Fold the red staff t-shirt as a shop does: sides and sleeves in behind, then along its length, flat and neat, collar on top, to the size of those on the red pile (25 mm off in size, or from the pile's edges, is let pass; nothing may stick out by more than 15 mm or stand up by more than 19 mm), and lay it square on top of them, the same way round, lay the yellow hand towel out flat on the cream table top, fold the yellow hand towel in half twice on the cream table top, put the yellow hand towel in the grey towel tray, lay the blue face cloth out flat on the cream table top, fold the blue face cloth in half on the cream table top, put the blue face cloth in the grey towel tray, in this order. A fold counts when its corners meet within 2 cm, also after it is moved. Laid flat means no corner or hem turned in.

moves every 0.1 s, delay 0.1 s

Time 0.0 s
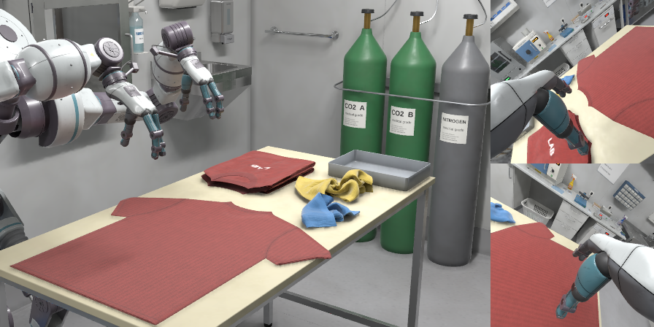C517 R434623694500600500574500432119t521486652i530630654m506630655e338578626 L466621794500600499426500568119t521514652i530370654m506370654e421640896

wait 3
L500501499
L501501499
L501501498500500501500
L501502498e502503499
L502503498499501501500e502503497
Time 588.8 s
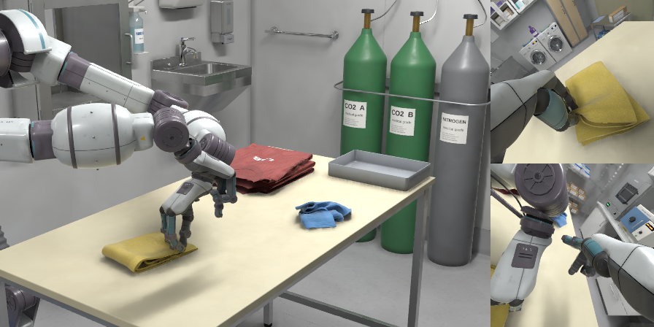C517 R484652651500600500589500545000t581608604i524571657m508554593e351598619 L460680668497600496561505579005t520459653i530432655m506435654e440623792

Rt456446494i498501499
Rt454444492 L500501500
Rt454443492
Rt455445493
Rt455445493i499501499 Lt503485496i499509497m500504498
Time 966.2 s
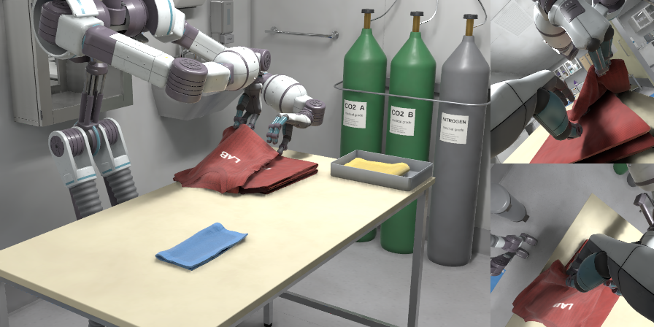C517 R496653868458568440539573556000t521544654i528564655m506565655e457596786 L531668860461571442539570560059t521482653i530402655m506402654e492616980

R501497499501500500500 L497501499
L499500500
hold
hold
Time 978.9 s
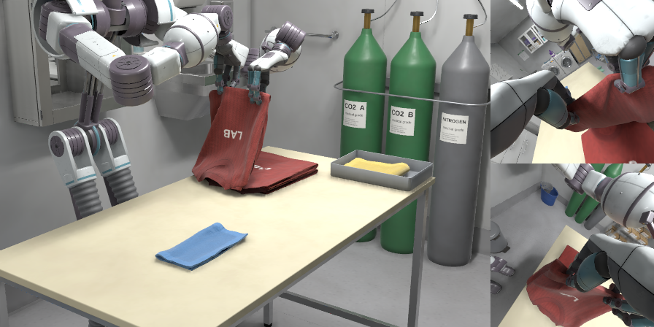C517 R483612838486597480557524579000t521544654i528564655m506565655e423587735 L513616817487597481557524579003t522458655i532436655m505434656e514611948

R492487480504500497500e476497482 L492487480503500497500
R491487480503500498500 L491487480503500497500
R491488480503500498500 L490487480503500497500
R491488480504500498500 L491488480503500497500
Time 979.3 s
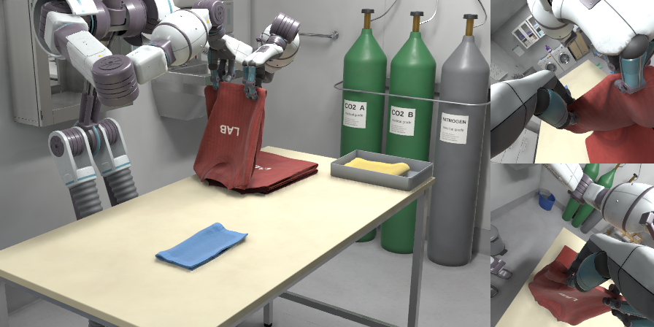C517 R479606829491599486558516580000t521544654i528564655m506565655e411586726 L508609807491599487557516580003t521458655i532436655m505434656e520608933

R491489479503500498500 L492489479503500498500
R492489479503500498500 L492489479503500498500
R492491480503500499500 L492490480503500498500e507489475
R492492480503500499500 L492491481503500498500
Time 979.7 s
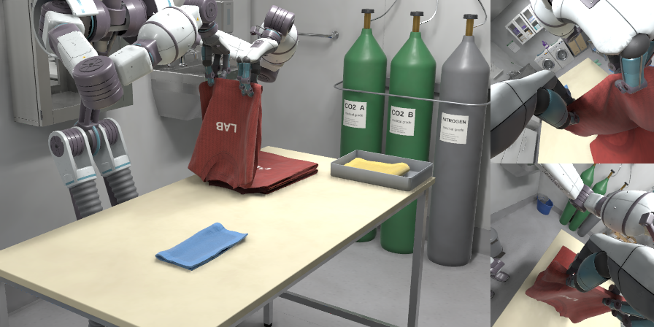C517 R476602821494599491558511581000t521544654i528564655m506565655e402586722 L505605799493599491558511581003t521458655i532436655m505434656e522606924

R492492481502500498500 L492492481502500498500
R492493482502500499500 L493494481502500498500
R493494481502500499500 L493494481502500498500
R494495480502500499500 L494493481
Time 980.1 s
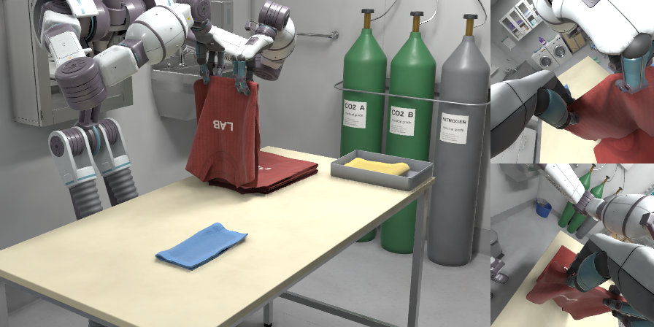C517 R472599813496600494558507581000t521544654i528564655m506565655e392586718 L502602791496600495558507581003t521458655i532436655m505434656e524602913

R494495479502500499500 L493495480502500498500
R493495479502500499500 L493495479502500498500
R493495479501500499500 L493495479
R493496480501500499500 L493496480501500499500
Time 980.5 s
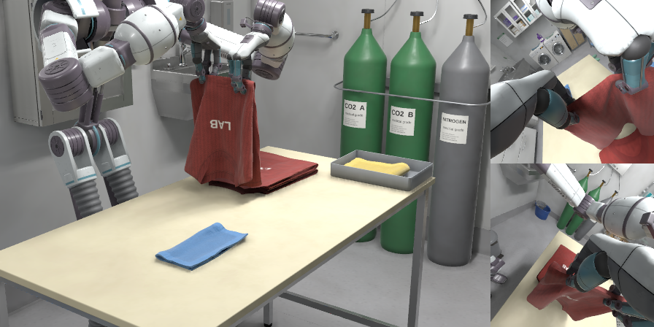C517 R470597804498600497558503581000t521544654i528564655m506565655e382586715 L500600782498600497558503581003t521458655i532436655m505434656e525599903

R494497482501500499500 L494496483502500498500
R495497485501500499500 L496497485
R497498489 L497498489
R499499494501500500500 L498499494
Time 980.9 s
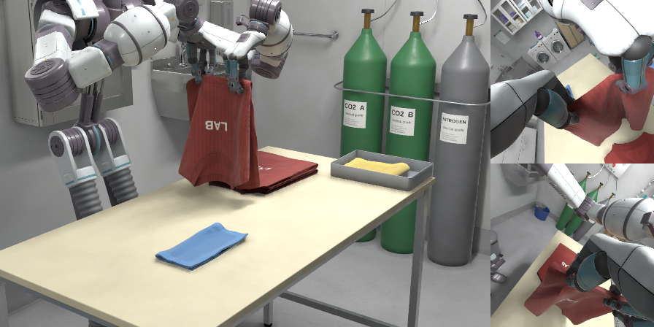C517 R467595796499600499558501581000t521544654i528564655m506565655e374586713 L497599775500600500558500581003t521458655i532436655m505434656e524596894

R500499498 L499499497
hold
hold
hold
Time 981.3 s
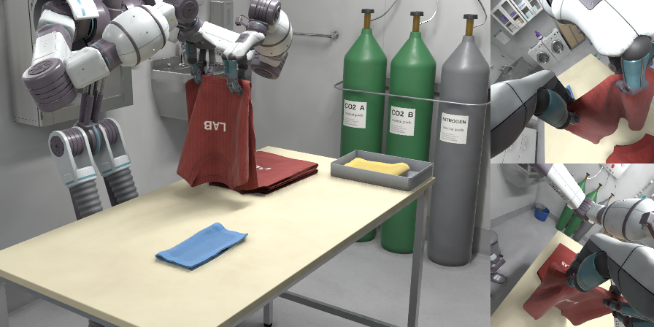C517 R467595795499600500558501581000t521544654i528564655m506565655e372586712 L497598774500600499558501581003t521458655i532436655m505434656e524596892

hold
hold
hold
L500500501501500500500
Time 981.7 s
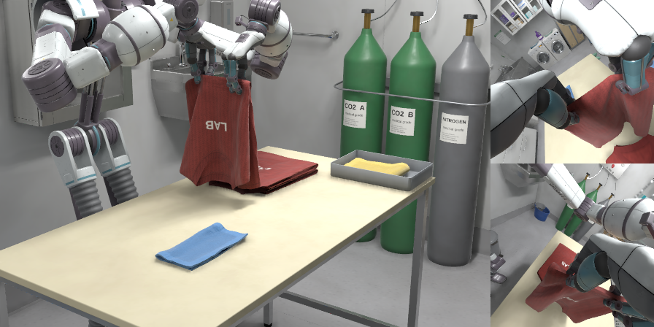C517 R467595795499600500558501581000t521544654i528564655m506565655e372586712 L497598774500600499558501581003t521458655i532436655m505434656e524596892

hold
hold
hold
hold
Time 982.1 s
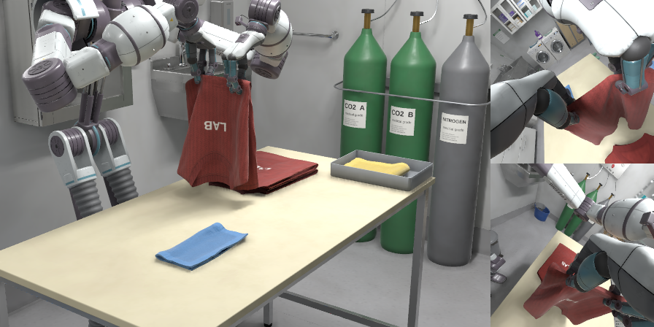C517 R467595795499600500558501581000t521544654i528564655m506565655e372586712 L497599774500600500558500582003t521458655i532436655m505434656e524596892

hold
hold
hold
hold
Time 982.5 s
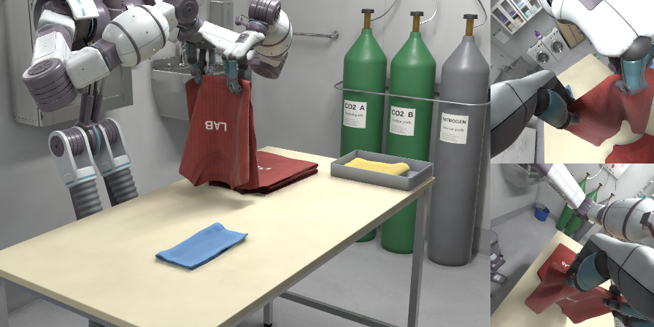C517 R467595795499600500558501581000t521544654i528564655m506565655e372586712 L497599774500600500558500581003t521458655i532436655m505434656e524596892

hold
hold
hold
hold
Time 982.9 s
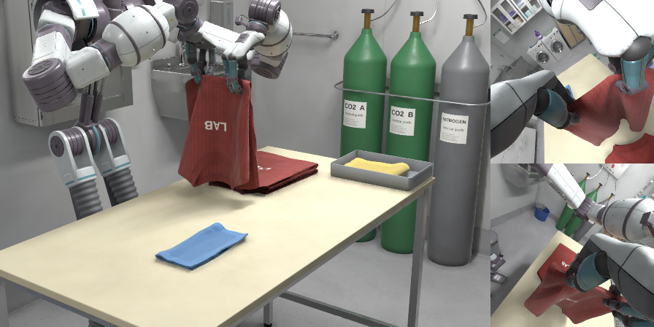C517 R467595795499600500558501581000t521544654i528564655m506565655e372586712 L497599774500600500558500581003t521458655i532436655m505434656e524596892

hold
hold
hold
hold
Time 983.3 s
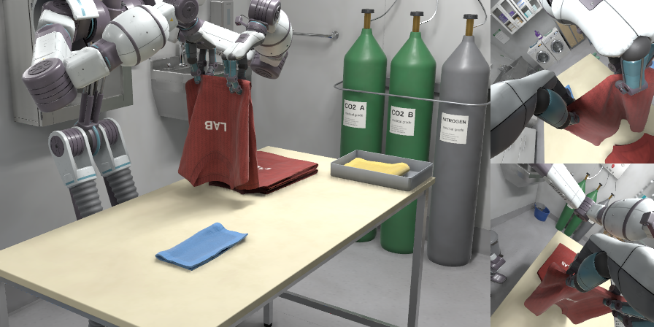C517 R467595795499600500558501581000t521544654i528564655m506565655e372586712 L497599774500600500558500581003t521458655i532436655m505434656e524596892

hold
hold
R500500500 L501500500
R500501501501500501500 L501501501
R501503502502500503500 L501503502
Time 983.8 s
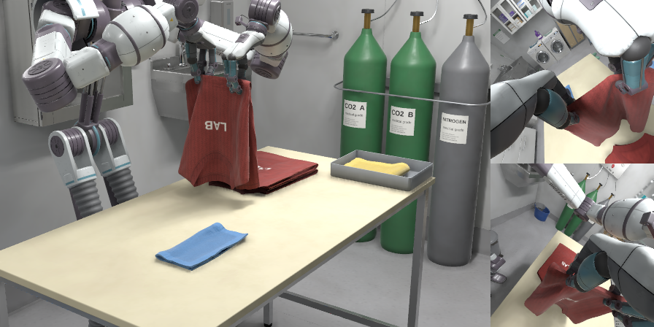C517 R467595795499600500558501581000t521544654i528564655m506565655e372586712 L497599774500600500558500581003t521458655i532436655m505434656e524596892

R503505503503500504500 L502505503
R504506503504501505500e506502502 L503506504499500500500
R504507504505501507500e507502502 L503507505
R505508505505500507500 L503508506
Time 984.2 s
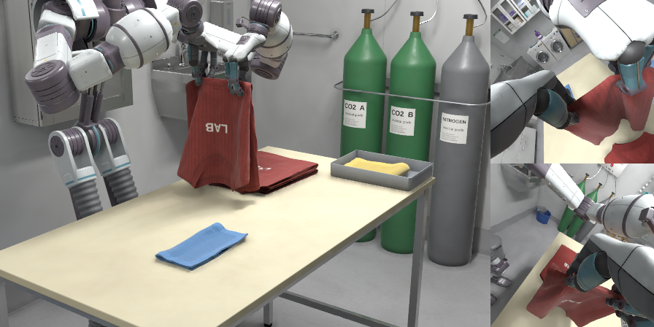C517 R468597797493600504558500581000t521544654i528564655m506565655e374588713 L498600775500600500558500582003t521458655i532436655m505434656e524597894

R505509506504500507500 L504509507
R505510506504500507500 L505509507500501501500
R506510506504500507500 L505509507499501501500
R506510506504500506500 L504510507
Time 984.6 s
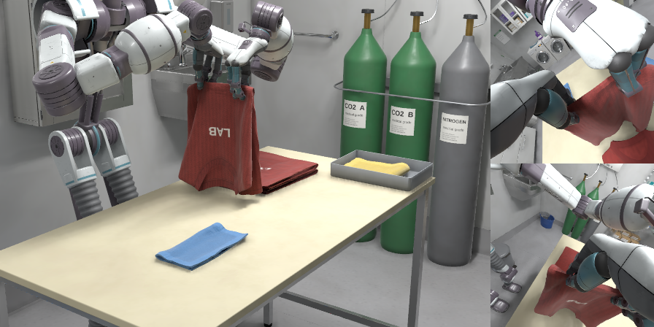C517 R470601799483598511558501581000t521544654i528564655m506565655e379590715 L499604778499600499558501581003t521458655i532436655m505434656e524600897

R505510507503500505500 L504509507
R505509507501500504500 L505509507500500501500
R505509507500501503500 L505509507
R505509507 L505509507499500501500
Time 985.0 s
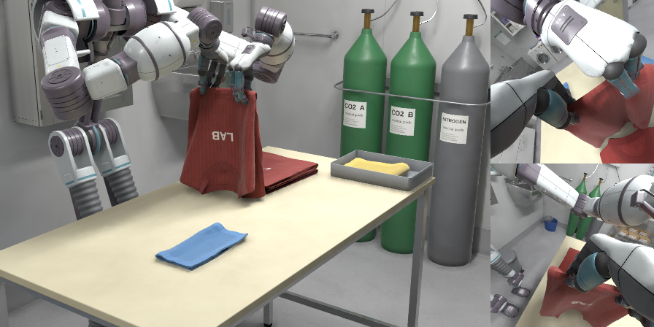C517 R472605802475596515558503581000t521544654i528564655m506565655e383593717 L501608781499600498559502581003t521458655i532436655m505434656e523602902

R506510508499500501500 L506508508
R507510509498500501500 L507509509499500501500
R508510510498500501500 L507510510498500501500
R508511512498500502500 L508511511498500501500
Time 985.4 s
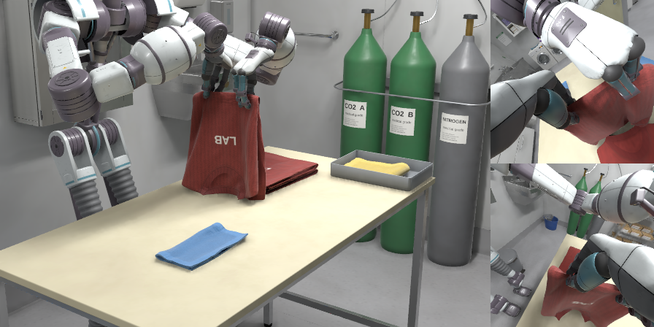C517 R474609806473595514559505581000t521544654i528564655m506565655e387595719 L504612784497600497558504581003t521458655i532436655m505434656e523605907

R508511512 L509512512498500501500
R509511513498500501500 L509512512498500501500
R510512513498500501500 L509512512498500502500
R510512513498500502500 L510512513498500502500
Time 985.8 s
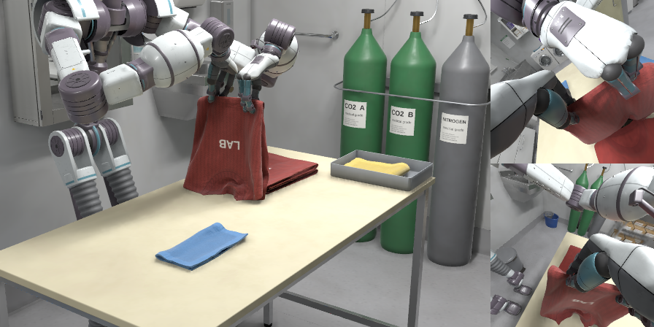C517 R478614811470595511558509581000t521544654i528564655m506565655e393596721 L507618789496600493558508581003t521458655i532436655m505434656e521609914

R510512514497500502500 L510512514498500502500e497503520
R510512514 L510512513498500502500
R510511514498500501500 L509510513498500502500
R509512513498500501500 L508512513498500501500
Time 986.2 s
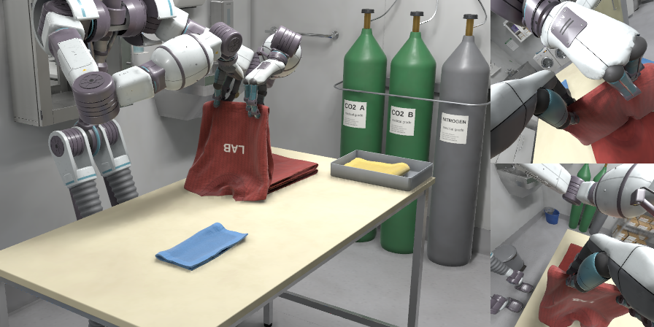C517 R482619817468594508558513580000t521544654i528564655m506565655e401598725 L512622795493599490558512581003t521458655i532436655m505434656e519611922

R509511512498500501500e514499507 L509510512498500501500
R509510512498500501500 L508510511498500502500
R508509511498500501500 L508509510498500501500
R507508510498500501500 L507509509498500501500
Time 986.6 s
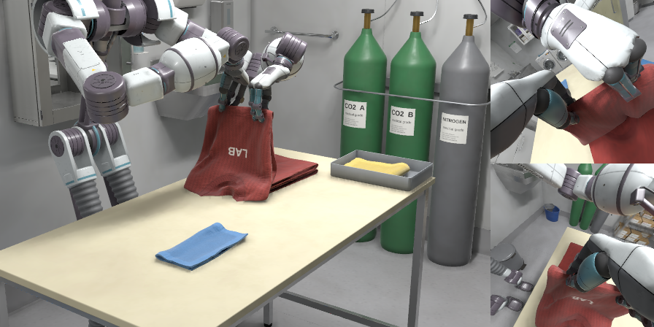C517 R486624822465594505558517580000t521544654i528564655m506565655e407598729 L515627800490599487558516580003t521458655i532436655m505434656e517613929

R506507509 L506507508
R505506507499500500500 L506506507499500501500
R504505505499500500500 L505505506499500501500
R503503504 L503503504
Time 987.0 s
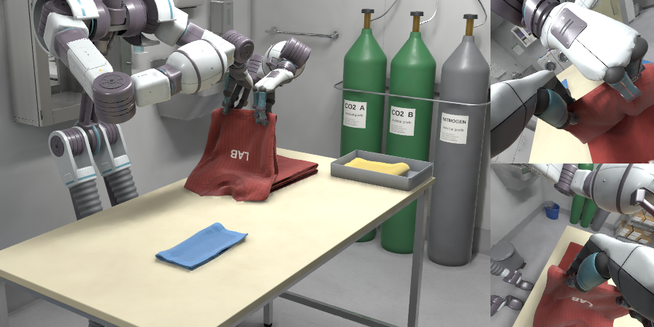C517 R489628826464593503557519580000t521544654i528564655m506565655e411599732 L518631803489598484557519580003t521458655i532436655m505434656e516615934

R502502502 L501502502
R501501501 L500501501
hold
hold
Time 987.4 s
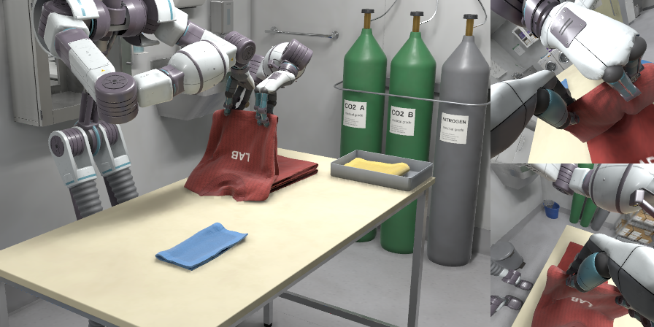C517 R490629827464593502557520580000t521544654i528564655m506565655e413599733 L519632805488598484557520580003t521458655i532436655m505434656e515615935

hold
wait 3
R500500501499500501500 L501500501499500501500
R501501502 L502501502
R504503505 L503503504
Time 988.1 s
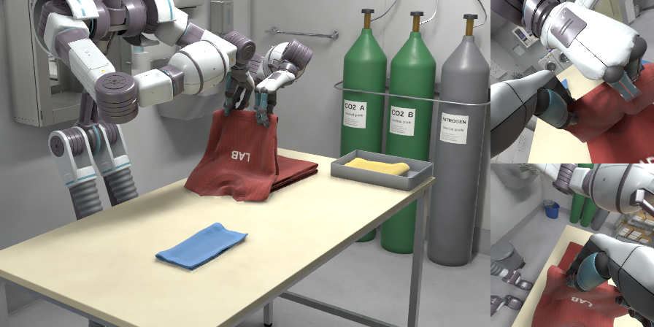C517 R490629827464593502557521579000t521544654i528564655m506565655e413599733 L519632805488598483557520580003t521458655i532436655m505434656e515615935

R505505507499500501500 L504505506499500500500
R506507508498500501500 L506507508498500501500
R507507509498500501500 L507507510498500502500
R508508511498500502500 L508508511498500502500
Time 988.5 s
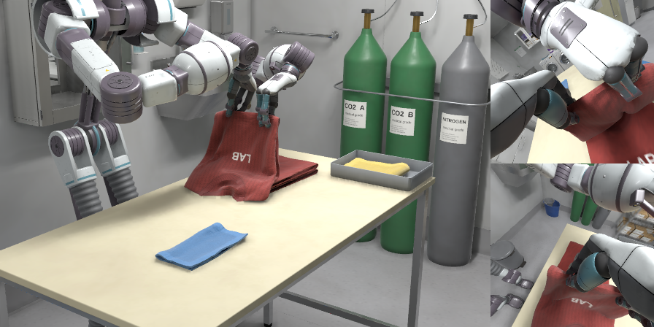C517 R492631829463593500557523579000t521544654i528564655m506565655e416599735 L521634807487597482557522579003t521458655i532436655m505434656e514616938

R509509512498500502500 L509509511498500502500
R510511513498500501500 L510510512497500502500
R510511514497500501500 L510511512497500502500
R510511514497500502500 L510511513498500501500
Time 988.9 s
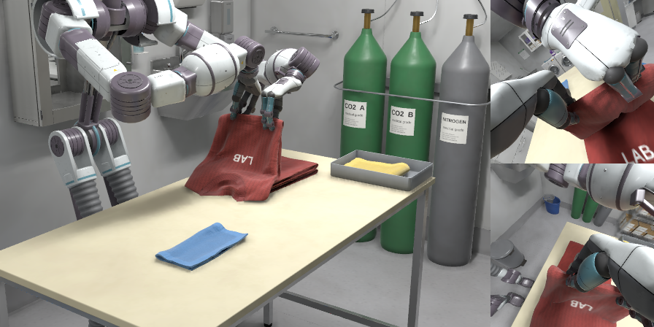C517 R495635834460592497556527578000t521544654i528564655m506565655e422600740 L524637812484596478556527578003t521458655i532435655m505434656e512618943

R510511515497500502500 L510510514498500502500
R511512515497500502500 L510511514497500502500
R511511514497500502500 L510511513497500502500
R510511514497500502500e515498513 L511511513497500502500
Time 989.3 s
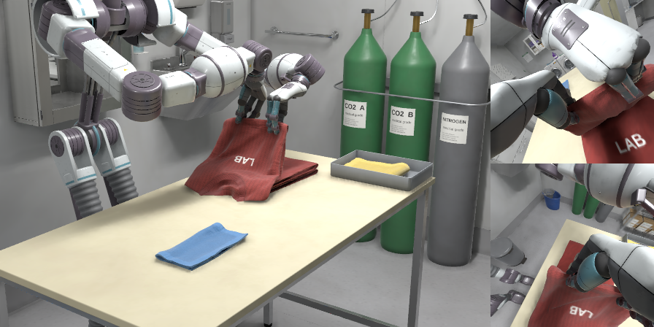C517 R500640841457590493555532577000t521544654i528564655m506565655e429601747 L528642818481595474555532577003t521458655i532435655m505434656e509619948

R510511513497500501500e514498513 L510510513497500502500e496501510
R509510512498500501500e512499513 L509510512498500502500
R508508512498500501500 L509508511498500501500
R508509511497500501500 L507509510498500502500
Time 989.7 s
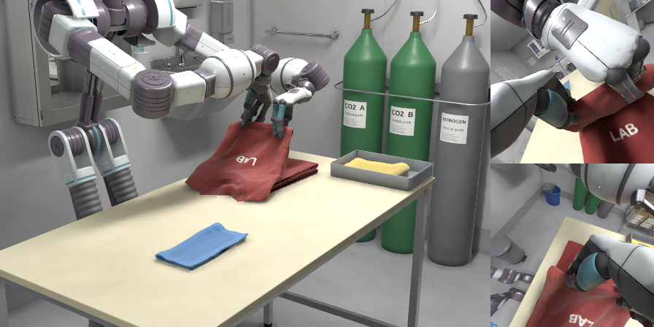C517 R504644846454588490554537576000t521544654i528564655m506565655e436600753 L533647823479593470554537576003t521458655i532435655m505434656e507620952

R508509511497500501500 L508510510498500502500
R509509511497500501500 L509509511497500502500
R509510512497500501500 L509509511497500502500
R509510513496500501500 L508509511497500502500
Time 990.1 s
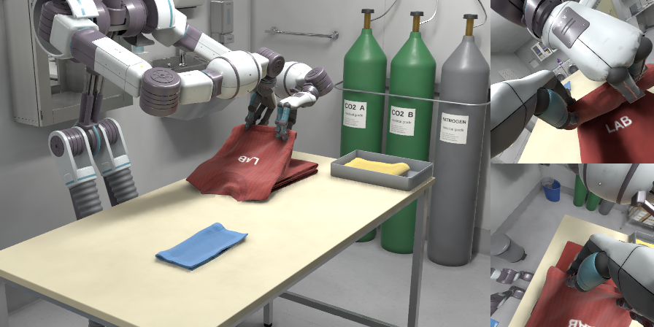C517 R507648851452587486553541574000t521544654i528564655m506565655e441600760 L536650827476591467553541574003t521458655i532435655m505434656e505622954

R509510513496499501500 L509509512497500502500
R509510512496499501500 L509510512497500502500
R509510511496499500500 L509510511497500502500
R509509511496499500500 L508509510498500502500
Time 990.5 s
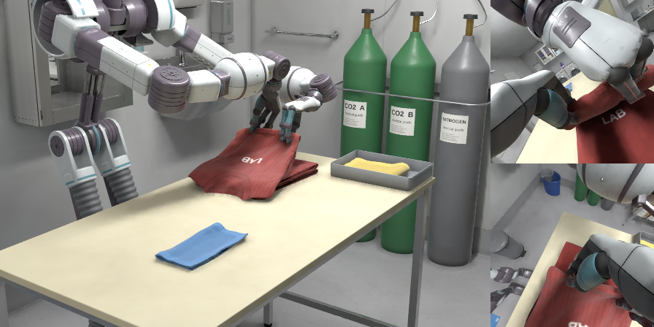C517 R511653856451585481551547572000t521544654i528564655m506565655e446600767 L540655832473589462552546572003t521458655i532435655m505434656e502624956

R508509511496499500500e513489514 L508509510498500502500
R507508510497499500500e513484511 L507508509498500502500
R507507509497499500500e511486511 L507507509498500501500
R505506507e508493511 L506506507498500501500
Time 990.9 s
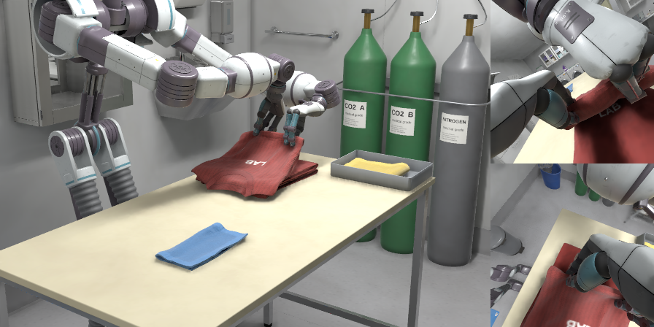C517 R515657861450583474550551570000t521544654i528564655m506565655e453595775 L543659837470586459550551570003t521458655i532435655m505434656e501626956

R504505507498500500500e506498509 L504505506
R503504504e504499507 L503503504499501501500
R502503502 L502502503
L502500501
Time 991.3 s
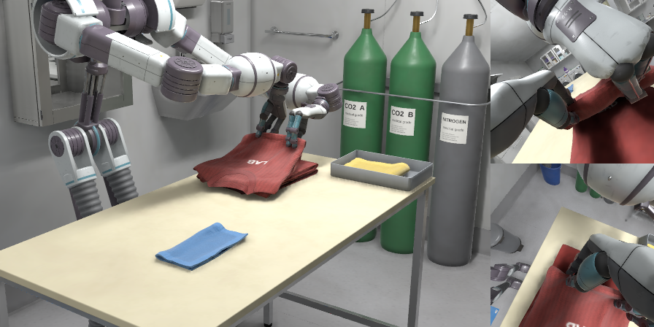C517 R517659863450582472549553569000t521544654i528564655m506565655e454594778 L545661839469585457549553569003t521458655i532435655m505434656e500626956

R500500501500500500500 L500501500
hold
hold
hold
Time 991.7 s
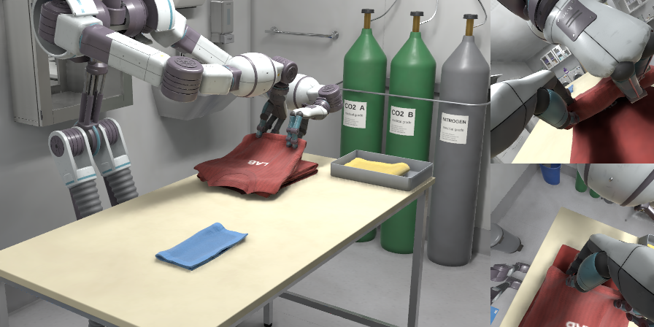C517 R517659863450582472549553569000t521544654i528564655m506565655e455594779 L545661839469585457550553569003t521458655i532435655m505434656e500626956

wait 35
R500501501 L501500501
R501502502499500500500 L502502503499500500500
R503503504 L502503504
R503503504499499500500 L502503504
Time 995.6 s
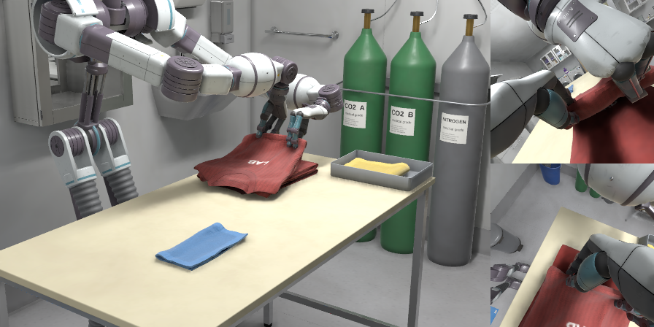C517 R517659864450582472549554568000t521544654i528564655m506565655e455594779 L546661840469584457550554568003t522458655i532435655m505434656e500626956

R503503504 L503503504500500501500
R503503504499500500500 L503503504
R503504504499500500500 L503503504499499501500
R503503504499499500500 L503503504
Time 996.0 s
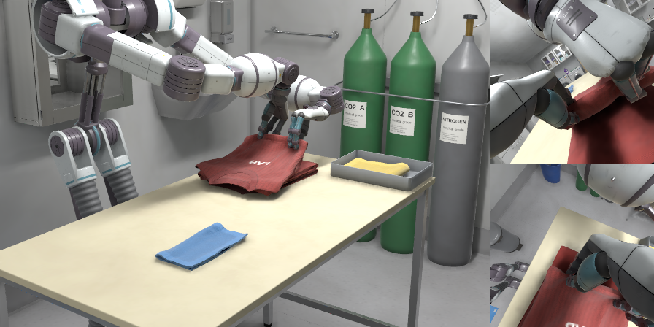C517 R519661866450581470549555568000t521544654i528564655m506565655e456594783 L547662842468584456549554568003t521458655i532435655m505434656e500627956

R503503504499499500500 L503503504
R503503504 L503503503
R503504504499500500500 L503503504499500500500e502498501
R503504504498500500500 L503503504
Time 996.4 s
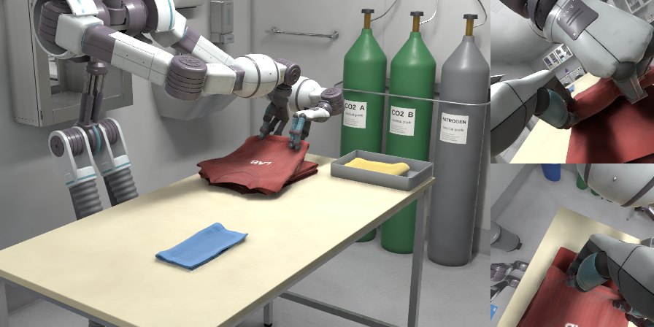C517 R520662867450581469548556568000t521544654i528564655m506565655e457594785 L548664843468583455548555568003t521458655i532435655m505434656e499627956

R503504504 L503503504
R502503504499499499500 L502503504
R502503504 L502503504499500501500
R503503504499499499500 L502503503
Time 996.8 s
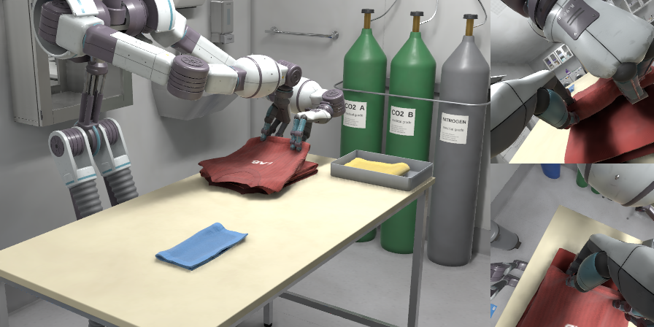C517 R521664868451580467548557567000t521544654i528564655m506565655e458594788 L549665845468583454548556568003t521458655i532435655m505434656e500627957

R503504504 L503504503
R503504504 L503503504
R502504504499499500500 L503503504499500501500
R502504504 L502504503
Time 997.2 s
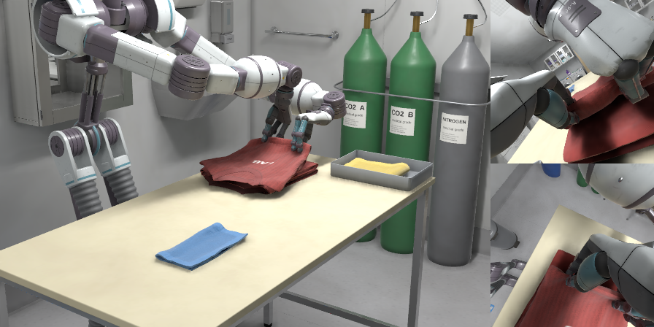C517 R522665870451581466548557567000t521544654i528564655m506565655e459595791 L550666846467582453547557567003t521458655i532435655m505434656e499627956

R502504503499499499500 L502504503
R502504503499499499500 L502504503499500500500
R502504504498499499500 L502504503
R502505504498499499500 L502504503499501501500
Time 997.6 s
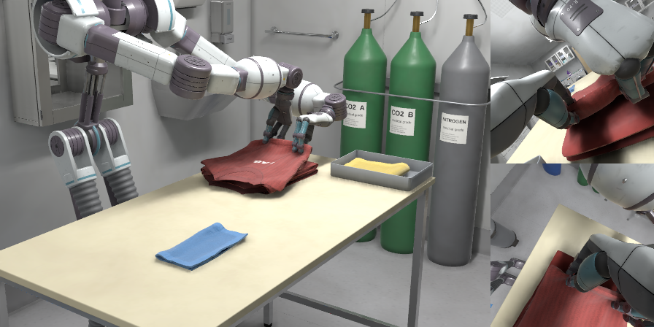C517 R523667872453580464547558566000t521544654i528564655m506565655e460595794 L551668848466581452547559566003t521458655i532435655m505434656e499628956

R502504503499499499500 L503503503
R502504503499499499500 L502504502
R502504503499499498500 L502504502499500500500
R502504504499499498500 L502504503499500501500
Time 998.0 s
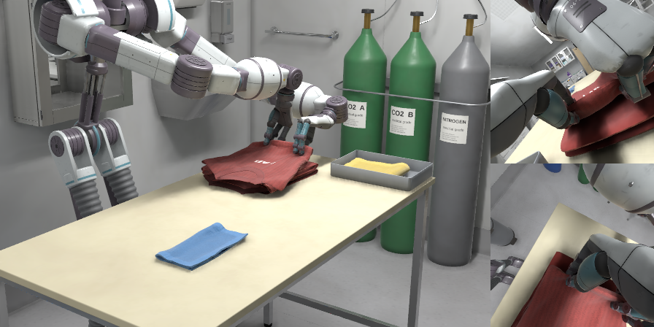C517 R524669873454580461547559566000t521544654i528564655m506565655e461595796 L552670849465580451547560565003t521458655i532435655m505434656e499629955

R502504504499499499500 L502504503
R502504504499499499500e500506507 L502503503499500501500
R502504503499499499500e498510506 L502503502
R501503502499499499500e498509505 L501503502
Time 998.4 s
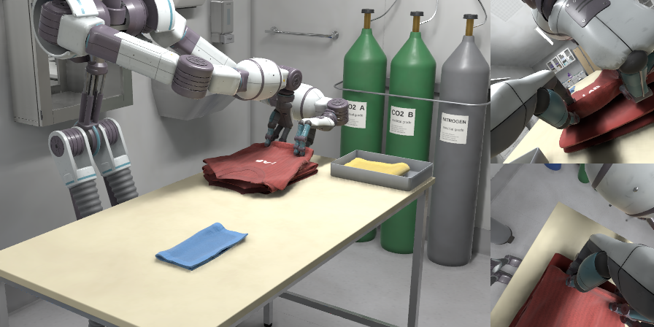C517 R525671874456580460547559566000t521544654i528564655m506565655e461596798 L553671850464579450546561564003t521458655i532435655m505434656e499629954

L501501501
R500501500
hold
hold
